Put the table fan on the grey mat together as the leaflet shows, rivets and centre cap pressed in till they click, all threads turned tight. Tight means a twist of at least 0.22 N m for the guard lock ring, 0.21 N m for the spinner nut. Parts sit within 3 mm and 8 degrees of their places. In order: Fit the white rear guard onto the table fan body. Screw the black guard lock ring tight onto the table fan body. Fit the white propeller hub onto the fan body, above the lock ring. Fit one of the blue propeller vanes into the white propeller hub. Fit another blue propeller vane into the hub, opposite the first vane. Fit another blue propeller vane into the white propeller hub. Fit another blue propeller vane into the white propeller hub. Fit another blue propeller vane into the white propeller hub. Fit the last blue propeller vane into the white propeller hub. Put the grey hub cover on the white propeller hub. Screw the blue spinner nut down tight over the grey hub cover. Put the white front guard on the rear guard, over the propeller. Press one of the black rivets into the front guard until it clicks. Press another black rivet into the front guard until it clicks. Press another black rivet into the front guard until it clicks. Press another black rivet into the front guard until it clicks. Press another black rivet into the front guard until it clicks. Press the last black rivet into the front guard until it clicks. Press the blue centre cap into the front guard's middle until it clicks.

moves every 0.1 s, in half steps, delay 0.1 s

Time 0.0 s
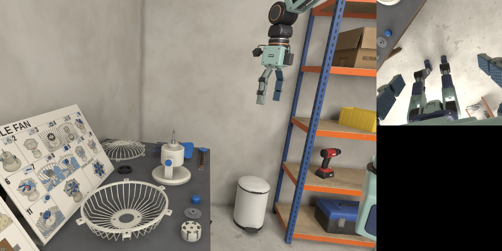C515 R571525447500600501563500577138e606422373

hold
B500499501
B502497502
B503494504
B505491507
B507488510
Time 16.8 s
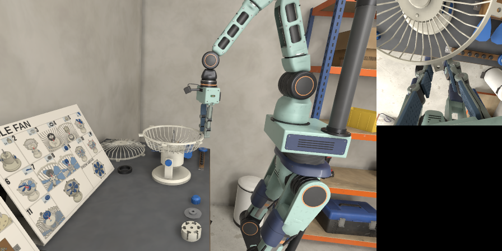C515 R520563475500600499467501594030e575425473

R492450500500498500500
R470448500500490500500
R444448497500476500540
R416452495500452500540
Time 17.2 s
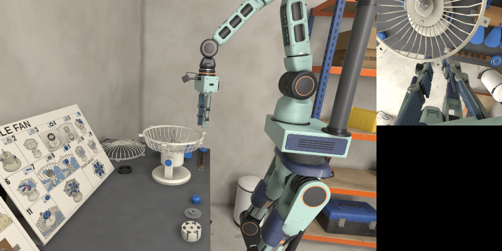C515 R516551475500600500461500592030e581423474

R396460496500432500539
R385472495500420500500e426530496
R378482495500414500500
R375494491498412502500
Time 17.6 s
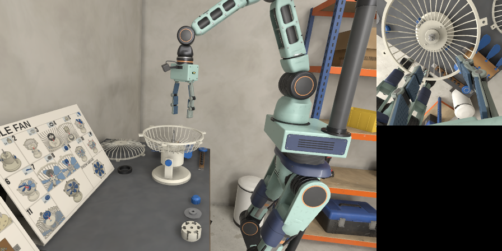C515 R493543474501600500420500560072e570428474

R375506493498410502500
R379520491500412502500
R381532489498412502500
R387550487498410502500
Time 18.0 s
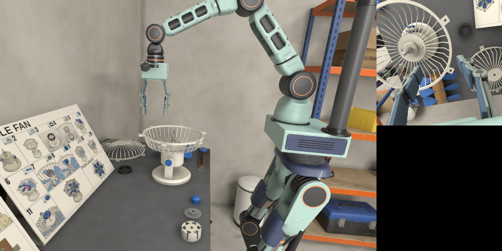C515 R465545472501600500400501496072e549441476

R397566488498412504500
R413588485498410504500
R435602484498414504500
R459614484498426504500
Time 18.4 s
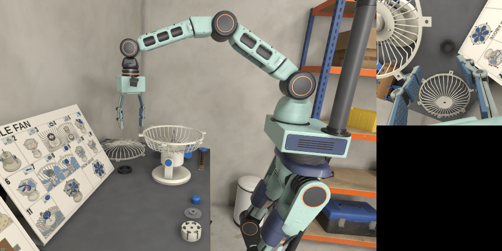C515 R445561470502600500425501434072e529463479

R479616487498442504500
R493612490500464504500
R500602494500486504500
R502574496
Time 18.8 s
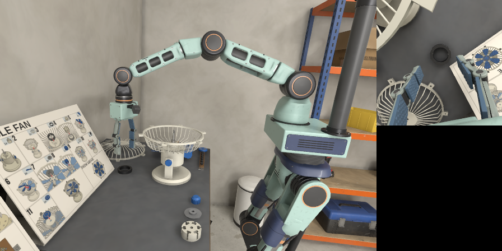C515 R441585468501600500454501411072e521481479

R502544498
R502518498
R500506500
hold
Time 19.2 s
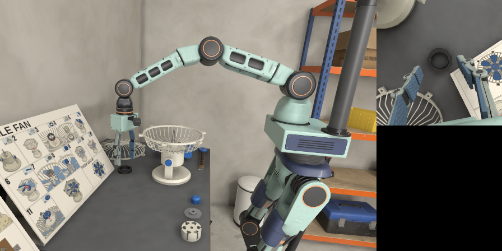C515 R441594467500600500454500411072e519486479

hold
R500514498
R498530498
R498540498
R498536500
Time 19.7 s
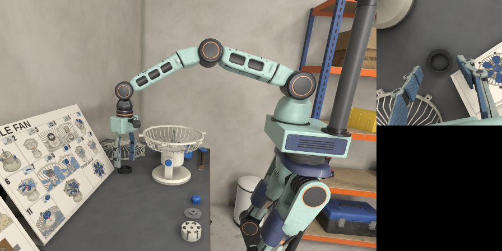C515 R441597467500600500454500411072e518489479

R500528500
R498518500
hold
R500502500
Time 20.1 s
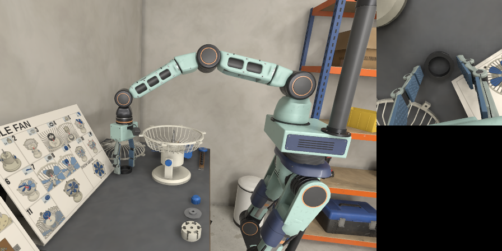C515 R440603467500600500454500411072e517493479

R500500500500500500460
R500500500500500500460
R500500500500500500460
R500500500500500500460
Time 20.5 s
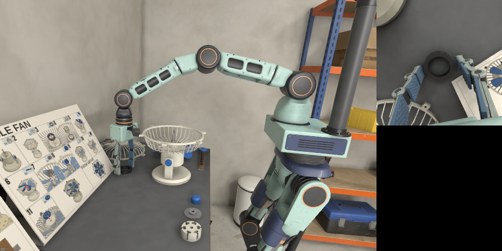C515 R440604467500600500454500411064e517494479

R500500500500500500490
R500500500500500500490
R500500500500500500490
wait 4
R500486500
R500468500
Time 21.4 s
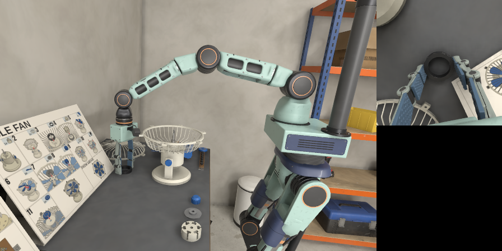C515 R440604467500600500454500411057e517494479

R500442500500498500500
R500422500500494498500
R500398502500486498500e518442499
R502388504500478498500
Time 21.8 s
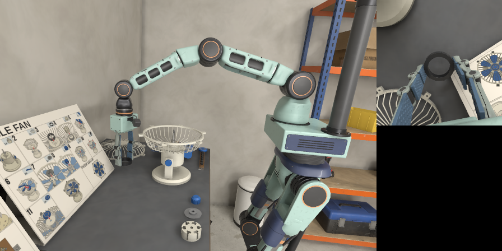C515 R440592467500600500456500410057e519486479

R510380505500474500500
R522384507500472500500
R542388506500470498500
R564402502500472498500
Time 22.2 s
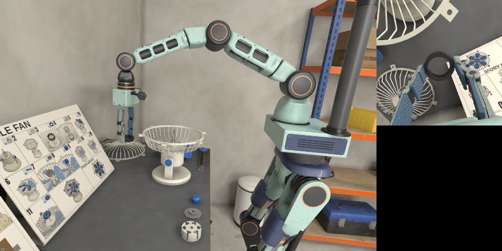C515 R443566468499600500474500403057e526469481

R584424499500472498500
R602442494500472498500
R614470489500472498500
R613496485498472496500
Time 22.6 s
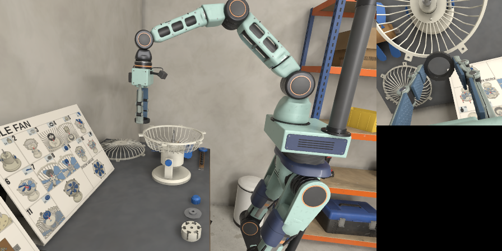C515 R460549468499600500496500400057e541448485

R605514486498478496500
R593520489500486496500e551466511
R568518490500492498500
R542510496
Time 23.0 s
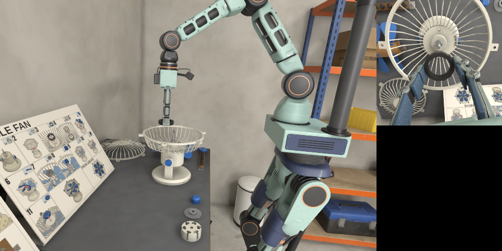C515 R483550465499600500512500401057e556436487

R518504499
R506502500
hold
hold
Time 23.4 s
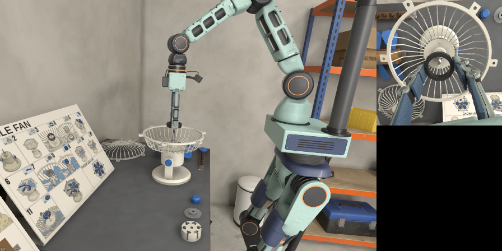C515 R489551464500600500514500401057e559434487

R498512500
R500524500
R500534500
R500538500
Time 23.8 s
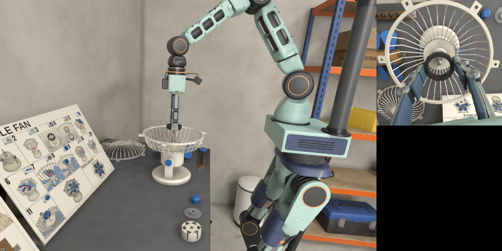C515 R489554464500600500513500401057e558435487

R500540500
R500540500e479518509
R500538498e479518517
R500538500e479518513
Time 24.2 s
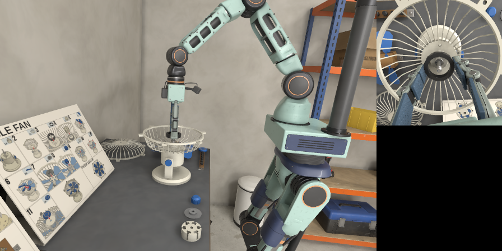C515 R489563464500600500513500401057e553439488

R500530500
R502522500
R502512500
hold
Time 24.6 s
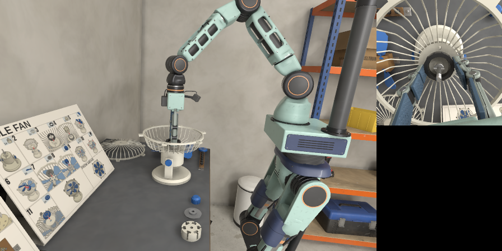C515 R489570464500600500513500401057e549442490

hold
R500504500500528500500
R500504500500560500500
R500504500502586500500
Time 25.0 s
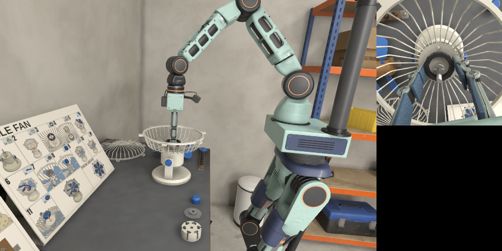C515 R489570464500600500499500400057e549442489

R500504500502604500500
R500504500502610500500
R500504498502612498500
R500504498502610498500
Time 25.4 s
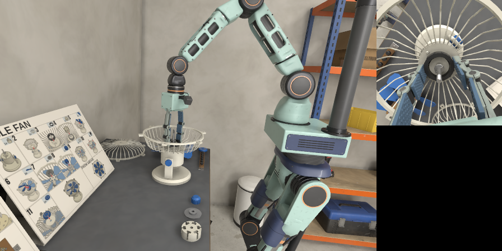C515 R489570464499600499430499429057e550440483

R500504498502612498500
R500504498502612498500
R498504498502610498500
R498504498502610498500
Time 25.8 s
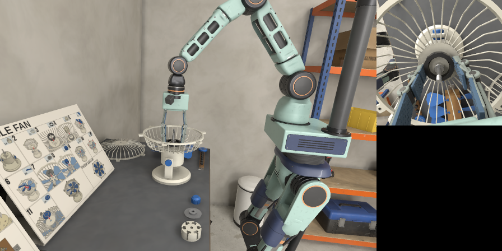C515 R489570464499600499400499505057e551439476

R498504498502610498500
R498504498502612498500e502504458
R498504500500610500500
R498504500500612500500
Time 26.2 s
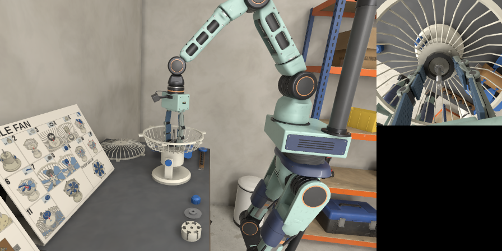C515 R489570464500600500436500577057e551439468

R498504500502612500500
R498502500502612500500
R496502500502612500500
R496502500502612500500
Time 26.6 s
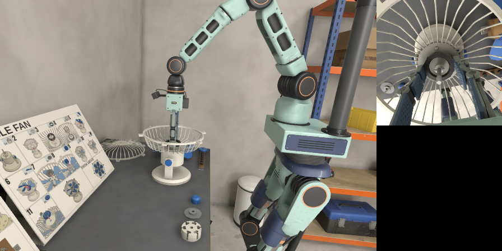C515 R489570464500600499515501599057e552440461

R496502500502610500500
R496502502504610500500
R496502502504610500500e503512452
R496502502504612500500
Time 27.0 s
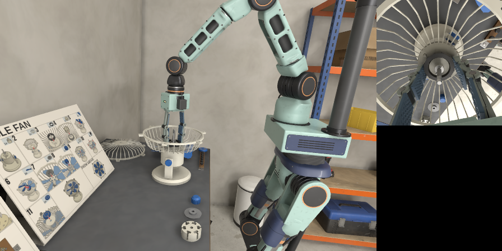C515 R489570464500600499584501555057e553441454

R498502502504610500500
R498502502502610500500
R498502502502610498500
R498500502502610498500
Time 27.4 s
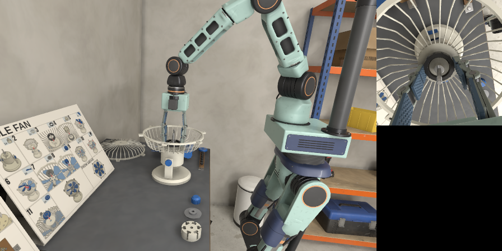C515 R489571464499600499597500474057e553444445

R498500502502610500500
R498500502502612500500
R498500502502606500500e499530456
R498500502502592500500
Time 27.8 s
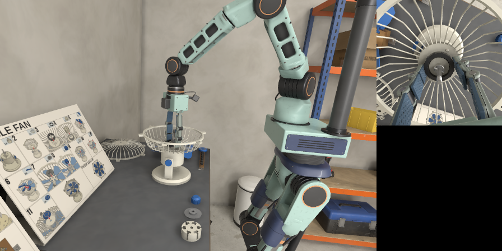C515 R489571464500600500546500411057e554448436

R498500502502572500500
R498500502500540500500
hold
hold
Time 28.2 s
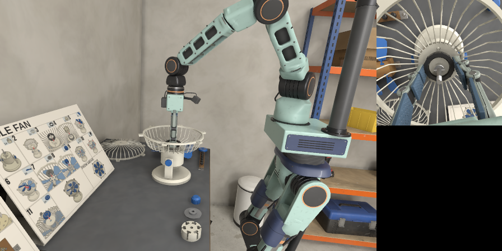C515 R489571464500600499504499400057e554452431

R498500502502500500510
hold
hold
hold
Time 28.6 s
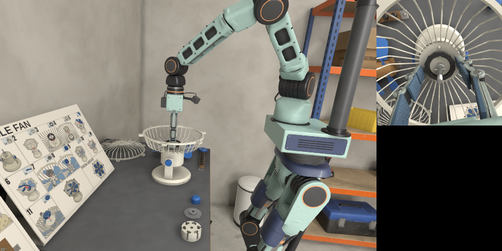C515 R489571464500600500503500400067e554453430

R500500498500494500500
R500500498498470500500
R500500500498444500500
R500500502500418500500
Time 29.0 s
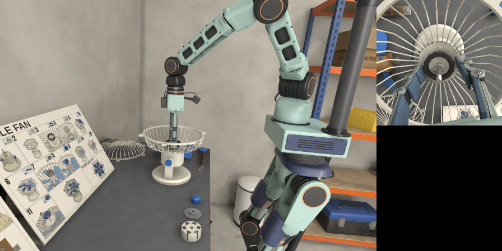C515 R489571464500600500519500402067e554452431

R500500500500398500500
R502500500498394500500
R500500500498392500500
R500500500500390500500e498484532
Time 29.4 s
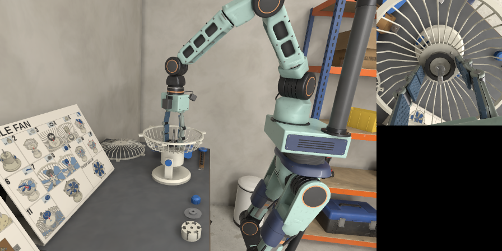C515 R489571464500600500581500442067e553447439

R500500500500388500500
R502500500498390500500
R500500500498392498500
R500498500498390500500
